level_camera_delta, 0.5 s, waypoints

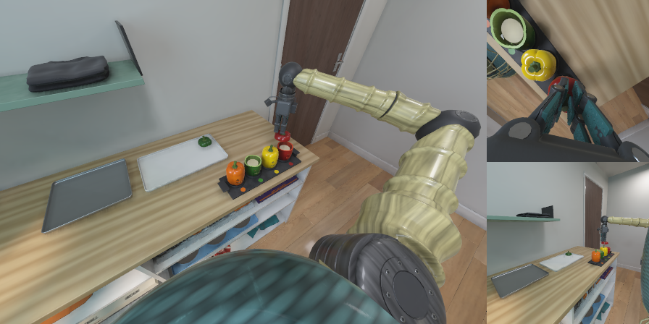R 172 433 648, 0 100 1, 37 -1 93, 10. Base. Head -29 45. Camera 1432, 0 71 70, 100 0 0

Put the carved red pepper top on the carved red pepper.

R526532487499491500496 B500500500
